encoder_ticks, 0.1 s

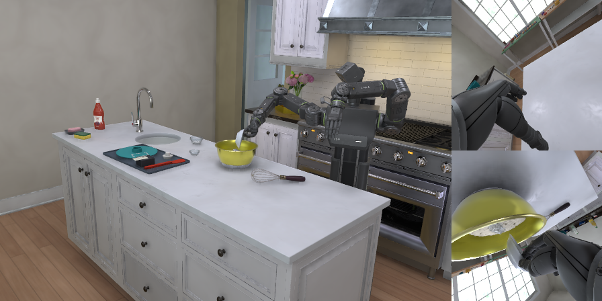R joints 67 130 -83 128 13 4 -39, 381 -526 176, 87 -48 5, 43 71 -55, 0, tips 15 37 103, 18 48 105, 6 47 103, -8 36 47, -18 35 43. L joints 134 6 -116 76 104 -68 66, 572 -34 275, 0 0 -100, -100 0 0, 81, tips 13 10 103, 18 -89 104, 3 -90 105, -11 -90 102, -24 -88 86. Torso joints 701. Base. Camera 2339 239 711, -87 -39 -29, -41 91 2
2814,3530,1101,3505,2193,2098,1606,0,15,37,103,18,48,105,6,47,103,-8,36,47,-18,35,43,3575,2116,728,2911,3232,1277,2793,81,13,10,103,18,-89,104,3,-90,105,-11,-90,102,-24,-88,86,701,0,0,2048

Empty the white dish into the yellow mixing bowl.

2753,3534,1150,3432,2276,2216,1720,0,17,63,88,17,32,97,5,37,97,-8,35,48,-18,34,44,3575,2116,728,2912,3232,1277,2793,81,13,10,103,18,-89,104,3,-90,105,-11,-90,102,-24,-88,86,701,0,0,2048
